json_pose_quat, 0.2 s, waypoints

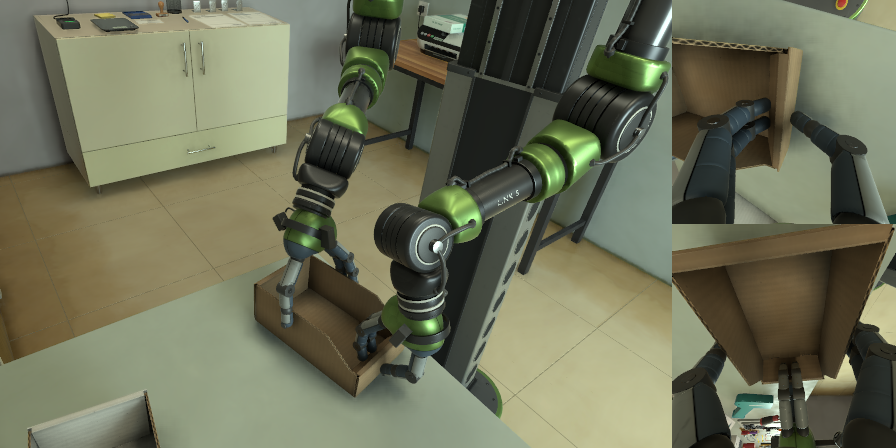R 418 -28 71, 0 24 -97, -100 4 1, 123, tips 0 -69 145, 12 71 146, -12 72 145. L 421 102 30, 0 -34 -94, 2 94 -34, 20, tips 0 15 143, 12 -22 148, -12 -22 148. Base. Camera 861 320 592, -67 -49 -56, -64 76 9
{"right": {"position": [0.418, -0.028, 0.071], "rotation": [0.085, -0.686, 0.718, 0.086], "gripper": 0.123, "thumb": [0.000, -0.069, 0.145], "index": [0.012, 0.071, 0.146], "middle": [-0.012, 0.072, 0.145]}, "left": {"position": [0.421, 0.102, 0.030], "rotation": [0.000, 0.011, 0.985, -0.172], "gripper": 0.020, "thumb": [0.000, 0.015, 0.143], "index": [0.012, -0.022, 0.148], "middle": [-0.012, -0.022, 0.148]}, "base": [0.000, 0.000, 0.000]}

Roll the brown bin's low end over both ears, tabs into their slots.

{"right": {"position": [0.417, -0.028, 0.071], "rotation": [0.086, -0.685, 0.718, 0.086], "gripper": 0.108, "thumb": [0.000, -0.064, 0.147], "index": [0.012, 0.067, 0.148], "middle": [-0.012, 0.067, 0.147]}, "left": {"position": [0.421, 0.100, 0.027], "rotation": [0.000, 0.011, 0.995, -0.096], "gripper": 0.035, "thumb": [0.000, 0.026, 0.145], "index": [0.012, -0.030, 0.147], "middle": [-0.012, -0.030, 0.147]}, "base": [0.000, 0.000, -0.001]}
